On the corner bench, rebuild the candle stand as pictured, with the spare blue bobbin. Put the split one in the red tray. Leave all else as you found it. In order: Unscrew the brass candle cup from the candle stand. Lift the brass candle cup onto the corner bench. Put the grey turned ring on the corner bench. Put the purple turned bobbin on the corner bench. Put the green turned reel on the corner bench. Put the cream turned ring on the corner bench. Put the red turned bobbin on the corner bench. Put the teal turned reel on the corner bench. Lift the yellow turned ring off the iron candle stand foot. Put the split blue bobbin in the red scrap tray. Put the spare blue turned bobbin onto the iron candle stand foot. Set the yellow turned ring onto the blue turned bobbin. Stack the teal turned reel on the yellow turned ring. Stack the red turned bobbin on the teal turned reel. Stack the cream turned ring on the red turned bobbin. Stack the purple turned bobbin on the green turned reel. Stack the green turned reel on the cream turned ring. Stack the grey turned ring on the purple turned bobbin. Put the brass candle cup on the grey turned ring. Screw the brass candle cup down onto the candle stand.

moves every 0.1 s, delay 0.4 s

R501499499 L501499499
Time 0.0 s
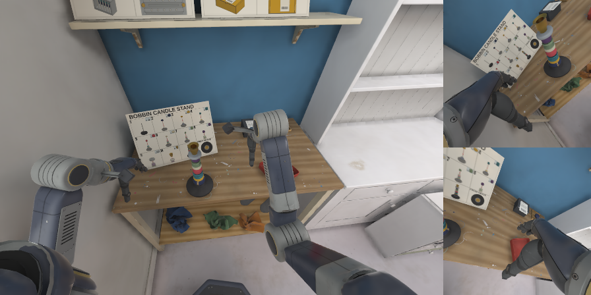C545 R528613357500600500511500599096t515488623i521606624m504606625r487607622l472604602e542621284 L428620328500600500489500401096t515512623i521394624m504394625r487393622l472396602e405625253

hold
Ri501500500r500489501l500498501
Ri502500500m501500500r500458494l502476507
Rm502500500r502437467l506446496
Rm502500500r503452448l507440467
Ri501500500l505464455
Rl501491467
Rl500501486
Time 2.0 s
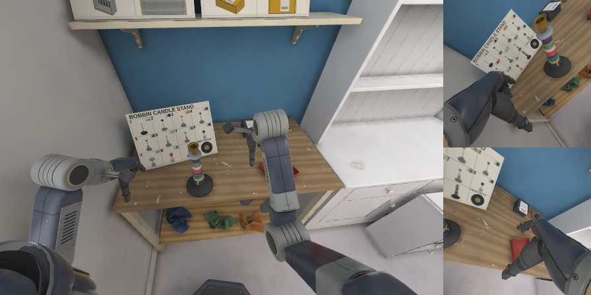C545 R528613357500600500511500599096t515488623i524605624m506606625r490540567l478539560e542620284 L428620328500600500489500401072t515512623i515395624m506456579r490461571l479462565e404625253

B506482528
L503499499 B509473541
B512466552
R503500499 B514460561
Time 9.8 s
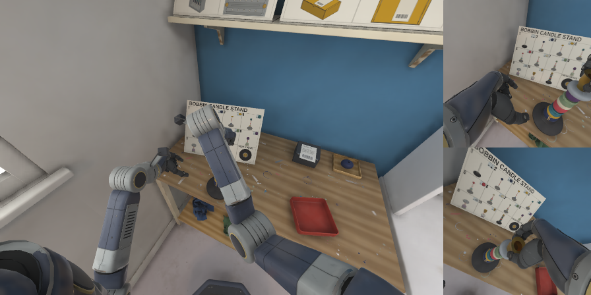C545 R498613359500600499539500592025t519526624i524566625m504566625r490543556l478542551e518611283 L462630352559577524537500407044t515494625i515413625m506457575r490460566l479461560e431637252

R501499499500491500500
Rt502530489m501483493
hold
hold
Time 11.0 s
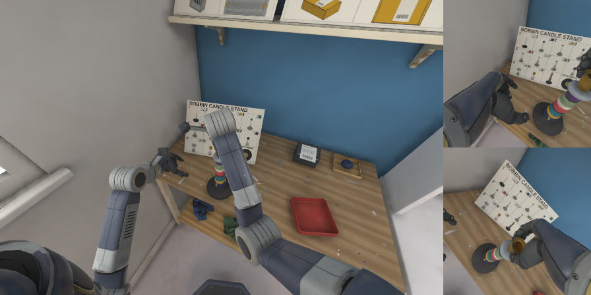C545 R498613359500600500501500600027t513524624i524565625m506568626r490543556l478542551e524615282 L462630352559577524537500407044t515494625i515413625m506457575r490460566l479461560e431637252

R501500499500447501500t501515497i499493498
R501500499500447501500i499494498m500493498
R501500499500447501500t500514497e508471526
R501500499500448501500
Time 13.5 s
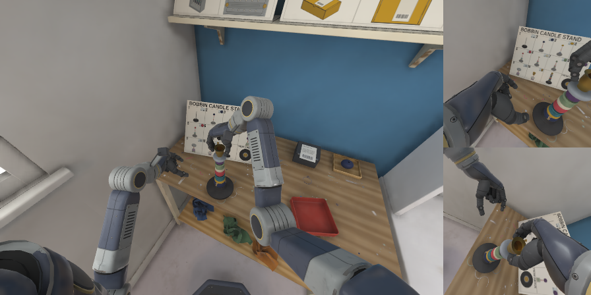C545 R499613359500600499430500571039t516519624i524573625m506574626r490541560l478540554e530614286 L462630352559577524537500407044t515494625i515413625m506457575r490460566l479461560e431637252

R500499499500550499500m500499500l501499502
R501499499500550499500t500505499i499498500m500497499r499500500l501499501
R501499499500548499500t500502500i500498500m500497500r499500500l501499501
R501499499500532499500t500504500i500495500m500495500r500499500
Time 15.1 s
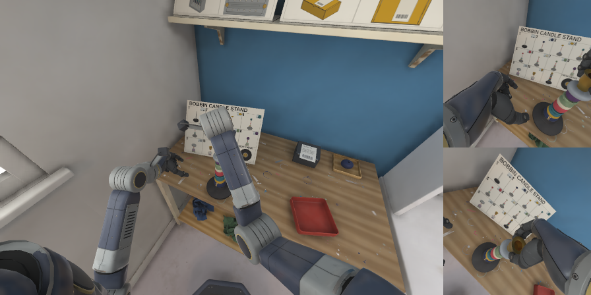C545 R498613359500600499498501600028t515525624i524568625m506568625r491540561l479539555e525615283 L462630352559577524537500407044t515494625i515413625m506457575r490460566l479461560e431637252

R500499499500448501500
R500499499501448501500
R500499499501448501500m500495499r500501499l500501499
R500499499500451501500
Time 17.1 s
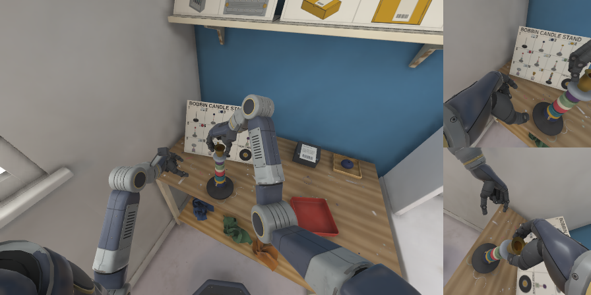C545 R498613359500600500425500566038t516520624i524573625m506573625r490541560l479539554e531613288 L462630352559577524537500407044t515494625i515413625m506457575r490460566l479461560e431637252

R500500498500550499500r500500502
R500500499500550499500t500502500i500499500r500500502
R501499499500550499500t501507499i499497500m500497500r499500500l500500499
R501498499500540499500t500505500i500495500m500496500r500500501l501500500
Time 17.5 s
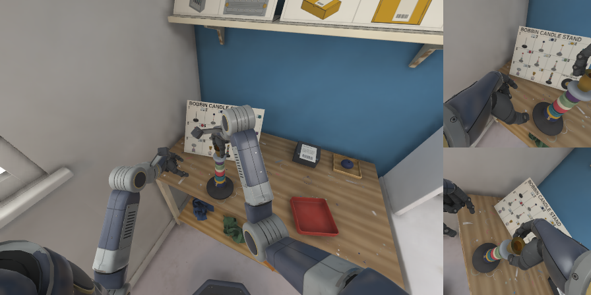C545 R498613359499600499491500600039t515520624i524573625m507574625r490541564l479539558e524615282 L462630352559577524537500407044t515494625i515413625m506457575r490460566l479461560e431637252

R501499499500521499500t500504500i500495500m500496500l500500501
R501500499500507499500t500498500m500496500
Rt501504500i500498500m500499500
R501500499499489500500t502510498i499497499m500498499r500500497l501500497
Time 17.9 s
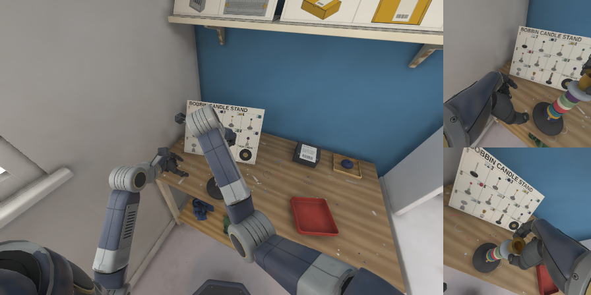C545 R499613359499600500561500579034t515523624i523571625m507572625r490541565l478539559e515607284 L462630352559577524537500407044t515494625i515413625m506457575r490460566l479461560e431637252

R501500499499468500500t502515496i499495498m499496498
R501500499500453500500i499494498r500500497
R501499499500448501500t500514497i499493499m500494499r500500497l501500497
R501499499500448501500
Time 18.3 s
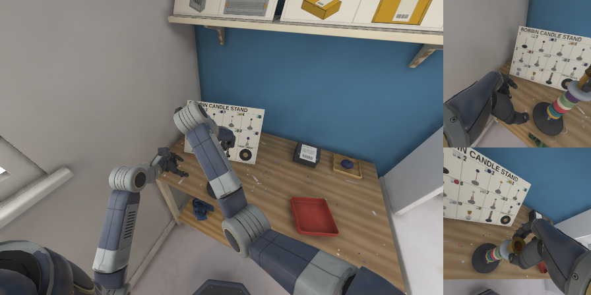C545 R498613359500600500568500573031t515524624i524569626m507570625r490541566l478539560e515607284 L462630352559577524537500407044t515494625i515413625m506457575r490460566l479461560e431637252

R501499500500448501500r500500497l500500498
R501499499500447501500t499514497r500500497l500500498
R501499499500447501500
R500499499500448501500r499501497l500501498
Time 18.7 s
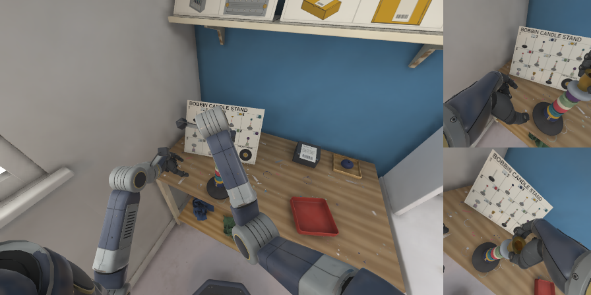C545 R498613359500600499506501600028t516525624i523568625m506569625r490541562l479539556e524615283 L462630352559577524537500407044t515494625i515413625m506457575r490460566l479461560e431637252

R500499499500448501500
R500499499500447501500t499513497i500495499m500496499l500501499
R500499499500447501500t499512497r500501499l500501499
R500499499500449501500m500497499
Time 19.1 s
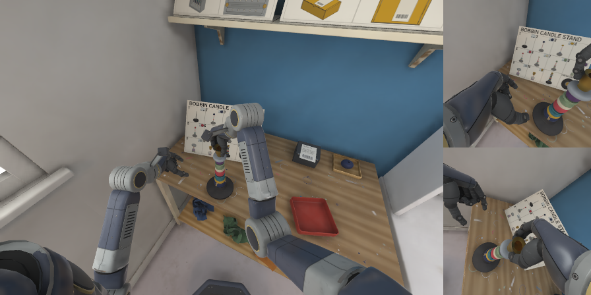C545 R498613359501600499433501575028t516525624i523568625m506568625r491540558l479539553e531613288 L462630352559577524537500407044t515494625i515413625m506457575r490460566l479461560e431637252

R500499499500452501500t498511497i499496499r500502499l500501499
R500499499499460501500
R500499499499477501500t498512497
Rt499514497i499494499m500496499
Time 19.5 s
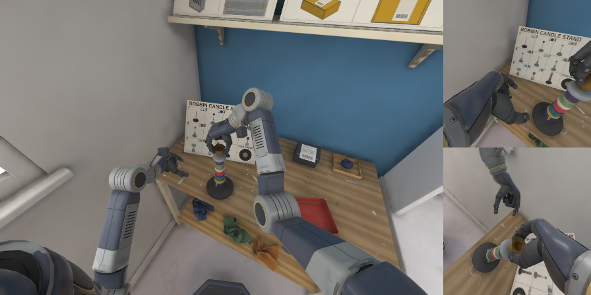C545 R498613359501600500400501506028t516525624i524568625m506568625r490542557l478541551e536600299 L462630352559577524537500407044t515494625i515413625m506457575r490460566l479461560e431637252

Ri499494498
hold
Rt499509498i499496499m500497499
Rt500502500i500499500m500499500
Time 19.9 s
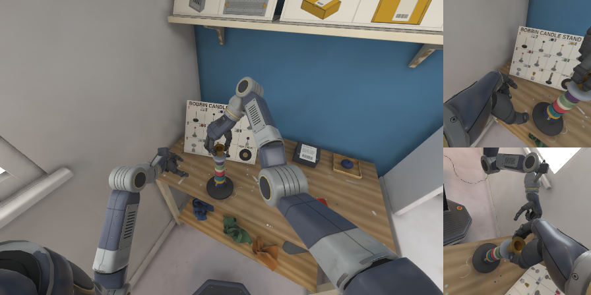C545 R499613358500600499409500460028t515525624i524568625m506568625r490543556l478542551e537588304 L462630352559577524537500407044t515494625i515413625m506457575r490460566l479461560e431637252

R499499499500501500500t500499500i500501500m500501500
R499499499500504500500t500498500i500502500m500503500
R500499499500511500500t499497500i500504500m500504500
R500500498500527500500t500497500e497528487
R501500498500541500500
R501500498500548500500i500501500
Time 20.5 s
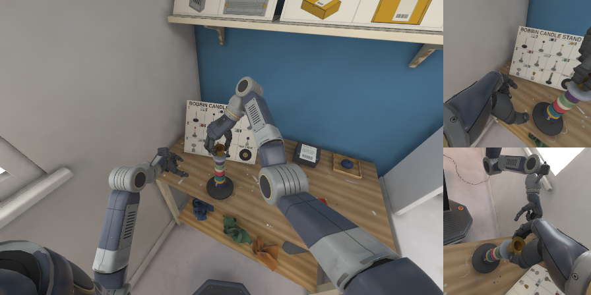C545 R498613359500600499408500461031t516523625i524569625m506569625r490543556l478542551e537589304 L462630352559577524537500407044t515494625i515413625m506457575r490460566l479461560e431637252

R501499499500550500500i500502500r500498502l500499502
R501499499500550499500t499500500r500499504l500499503
R501499499500550499500i500501500m500501500r500497504l501498506e487522478
R500499499500550500500r500499505
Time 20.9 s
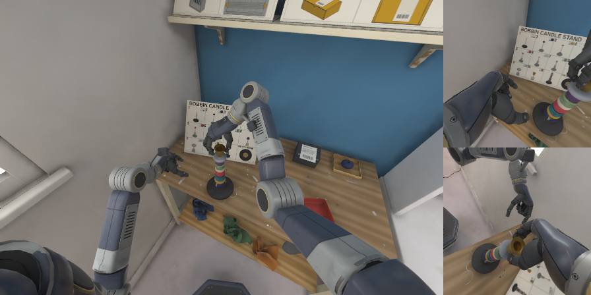C545 R498613359500600499400500507038t516520625i524572625m506573625r490543556l478542551e535604296 L462630352559577524537500407044t515494625i515413625m506457575r490460566l479461560e431637252

R500499499500550500500r500500504l500500503
R500499499500550499500r500500504l500500502
R500499499500550499500r500500502
R500500499500550499500r500500502l501500501
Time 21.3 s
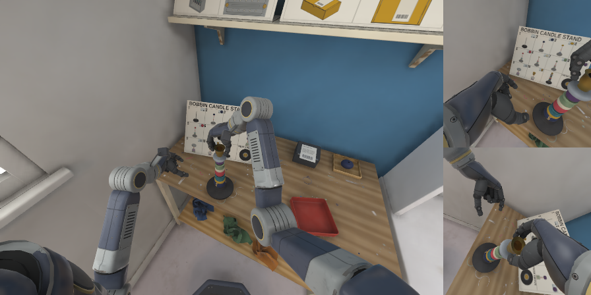C545 R498613359500600499433501574039t515519625i524574625m506573625r490540560l478540556e530614286 L462630352559577524537500407044t515494625i515413625m506457575r490460566l479461560e431637252

R500500499500550499500t500502500i500499500r500500502l501500501
R501499499500550499500t500506499i500497499m500498499r500500501
R501499498500546498500t500505500i500496500m500496500
R500499498500529499500t500505500i500496500m500496500
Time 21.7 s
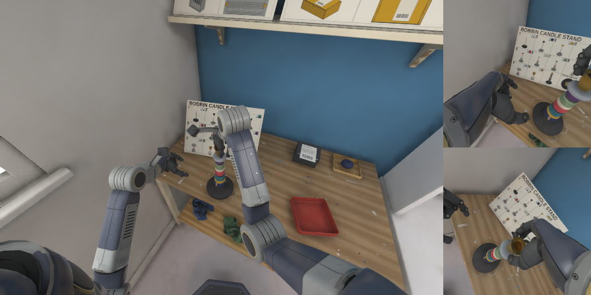C545 R499613359499600499503501600040t515519625i524574625m506574625r490540564l478539558e523614283 L462629352559577524537500407044t515494625i515413625m506457575r490460566l479461560e431637252

R500499499500511499500t500499500i500496500m500496500
R501499499499503500500t501502499i499500500m501500500
R501499499499496500500t502509498i499498499m500498499r500500498l500500499
R501499499500476500500t502514497i499496499m500496499r500500497l500500497
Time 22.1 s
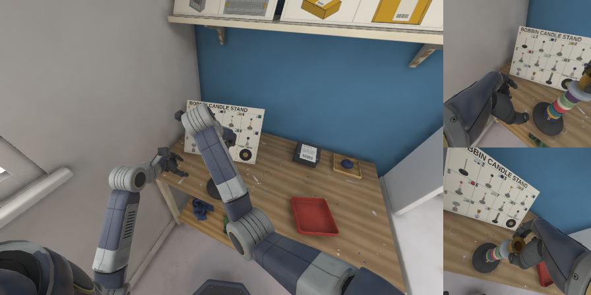C545 R499613359500600500566500575033t515523624i524571625m506571625r490540566l479539559e515606284 L462629352559577524537500407044t515494625i515413625m506457575r490460566l479461560e431637252

R501499499500457500500t501514497i500494499m499495498r500500497
R502499499500450501500m500494498r500500497l501500498
R501499500500448501500t500513497i499494499r500500497l501501498
R501499500500448501500i499494499r500500497l501501498
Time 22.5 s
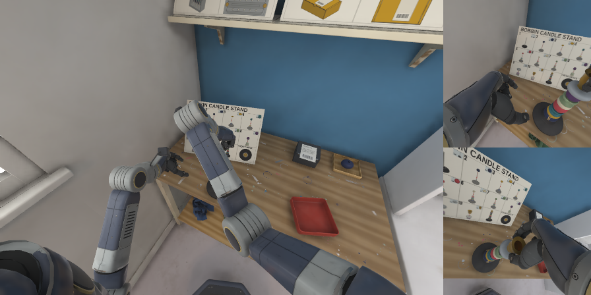C545 R498613359500600499564501577030t515525624i523570625m506570625r490540565l479540558e517608284 L462629352559577524537500407044t515494625i515413625m506457575r490460566l479461560e431637252

R501499499500448501500r500500497l500500498
R500499499501448501500t499514497m500495499r500501497l500500498
R500499500500447501500
R500499500500447501500i500495499r500501498l500501498
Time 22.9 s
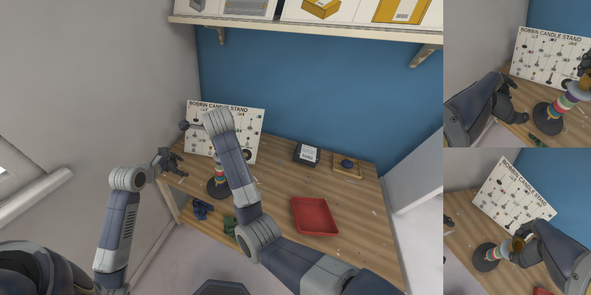C545 R498613359500600499494501600028t516525624i523568625m506569624r490540561l479540555e525615283 L462629352559577524537500407044t515494625i515413625m506457575r490460566l479461560e431637253

R500499500500448501500
R500499499500448501500
R500499499499448501500i499496499r499501499l500501499e506463526
R500499499499451501500
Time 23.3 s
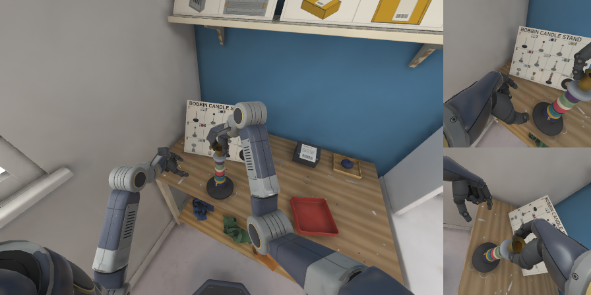C545 R498613359501600499425501566028t515525624i524568625m506568625r490541558l479540553e532611290 L462629352559577524537500407044t515494625i515413625m506457575r490460566l479461560e431637253

R499499499500454501500t499512497i499496499m500496499
R500499499500470501500t499505499i500498500m500498500
Rt500499500i501500500m500501500r501499501l500499500
R499499498500500501500t499498500i500501500m500502500
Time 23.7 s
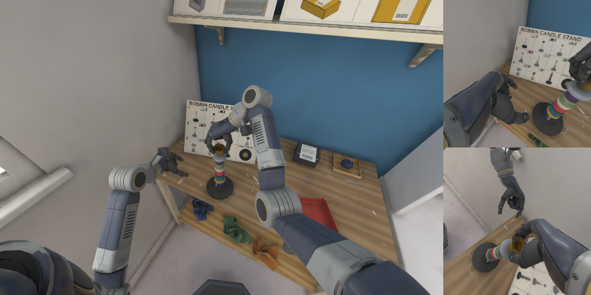C545 R498613359501600500400501494028t515525624i524568625m506568625r490542556l478542551e536597301 L462629352559577524537500407044t515494625i515413625m506457575r490460566l479461560e431637252

R500499498500505500500t499497500i500503500m500503500
R500500498500520500500t499497500i500504500m500503500
R500500499499537500500i500503500
R501500498499546500500
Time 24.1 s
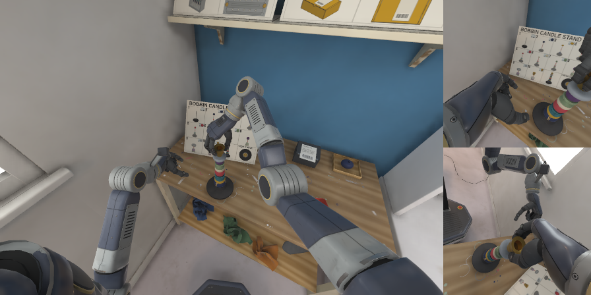C545 R499612359500600500408500461031t516523625i525569625m506569625r490541557l478541551e536589304 L462630352559577524537500407044t515494625i515413625m506457575r490460566l479461560e431637252

R501499498500549500500l501500501
R501499499500550500500m500501500r500499504l500500503e490530475
R500499499500550499500i499501500l500499503
R500499499500550499500r499501505l501498505
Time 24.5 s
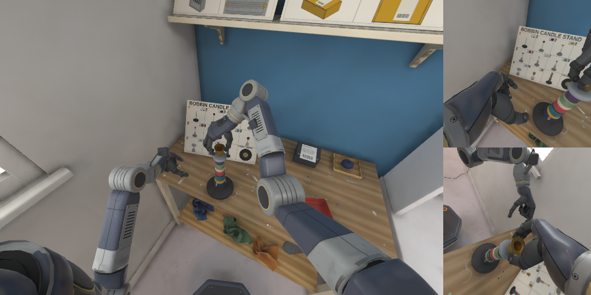C545 R498613359500600499400500499037t515520625i525573625m506572625r491541557l478541551e536602297 L462630352559577524537500407044t515494625i515413625m506457575r490460566l479461560e431637252

R501499499500550499500r499500505l500499503
R501499499500550500500l500500503
R500499499501550499500r500500502l500500502
R500500499500550499500r500500502l501499502
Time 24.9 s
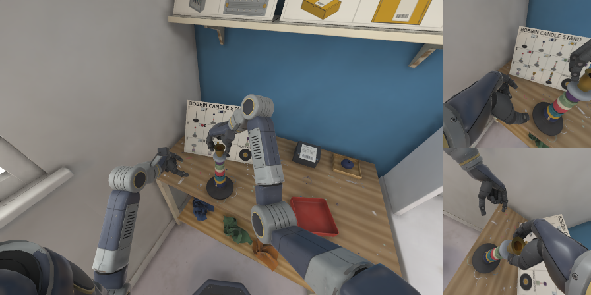C545 R498613359500600499427501568038t515520625i524573625m506573625r491540561l478540554e531614287 L462630352559577524537500407044t515494625i515413625m506457575r490460566l479461560e431637252

R500500499500550499500t500502500i500498500m500499500l501500502
R500499499500551499500t500504500
R501499499500550499500t500501500i500499500
R501499499500536499500t500505500i500495500m500496500
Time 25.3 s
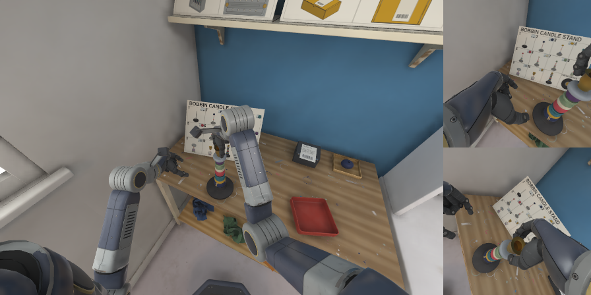C545 R498613359499600500494500600039t515520625i523574625m506573625r490540565l478539558e524615283 L462630352559577524537500407044t515494625i515413625m506457575r490460566l479461560e431637252

R501499498500517499500m500496500
R501499498499506499500t500501500i500499500m500499500
R501499499499501500500t501505498i500499499m500500499r500500499l500500499
R501499499500485500500t501511498i499496499m500497499r500500497l500500497
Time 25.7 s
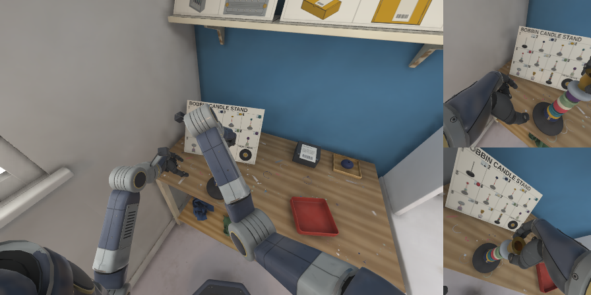C545 R499613359499600500563500578035t515522625i523572625m506572625r490540566l479539560e516607285 L462630352559577524537500407044t515494625i515413625m506457575r490460566l479461560e431637252

R501499499500463500500t501515496i499494498m500495498
R501499499500451501500t501513497r500500497l501500497
R502499499500448501500t500514497i500493499m500494499r500500497
R501499500500448501500t500513497m500494499r500500497l501501498
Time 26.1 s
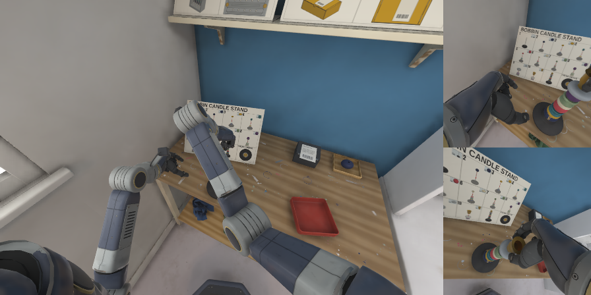C545 R498613359500600499568501574031t515524624i524570625m506570625r490540566l479539559e516607284 L462630352559577524537500407044t515494625i515413625m506457575r490460566l479461560e431637252

R501499500500448501500i499493499r500500497l500500498
R501499500500448501500r500500497l500500498
R500499499500448501500
R500499499500448501500r500501497l500501498
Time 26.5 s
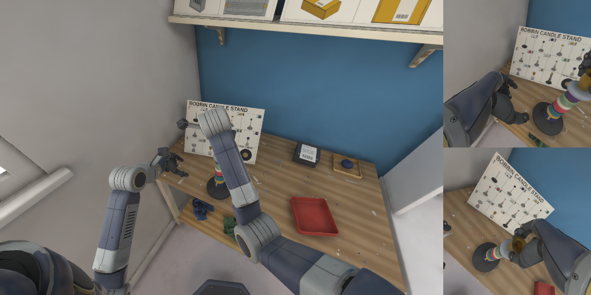C545 R498613359500600499502501600028t516526624i524569625m506569625r490540562l479540555e525615283 L462630352559577524537500407044t515494625i515413625m506457575r490460566l479461560e431637252

R500499500500448501500e509479522
R500499499500448501500
R500499499500447501500
R500499499499449501500t498515496r500501499l500501499
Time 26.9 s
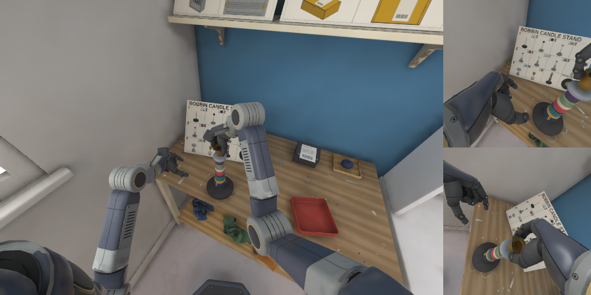C545 R498613359501600499431501572028t516525624i524568625m506568625r490540559l479540553e532612289 L462630352559577524537500407044t515494625i515413625m506457575r490460566l479461560e431637252

R500499499499453501500
R500499499500463501500
R500499498500481501500t498514496r499502499
hold
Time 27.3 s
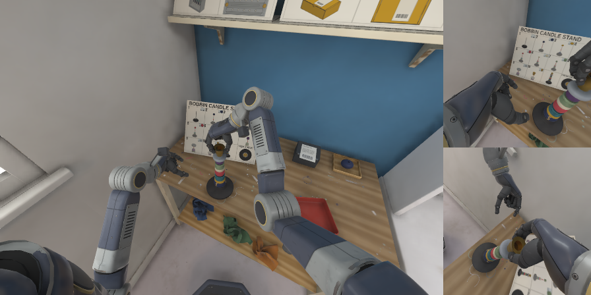C545 R498613359501600500400501501028t516525624i524568625m506568625r490541557l479541552e536598300 L462630352559577524537500407044t515494625i515413625m506457575r490460566l479461560e431637252

hold
R499499499t499511498i500496499m500496499
R499499499500502499500t500504499i500498499m500499499
R499499499500504499500t500499500i500501500m500501500
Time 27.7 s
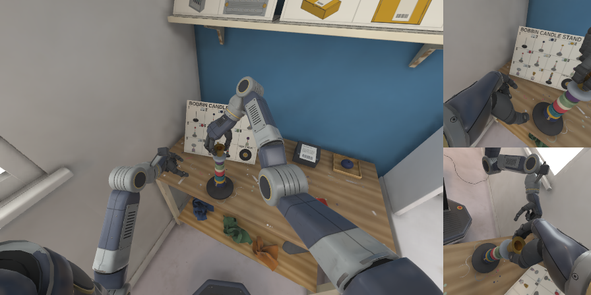C545 R499613358499600500409500459028t516525624i524568625m506568625r490543556l478542551e537589304 L462630352559577524537500407044t515494625i515413625m506457575r490460566l479461560e431637252

R499499499500508500500t500498500i499502500m500502500
R500499499500523500500t500498500i499503500m500503500
R500500498500539500500t500498500i500504500m500503500
R500500498500548500500t500498500i500503500
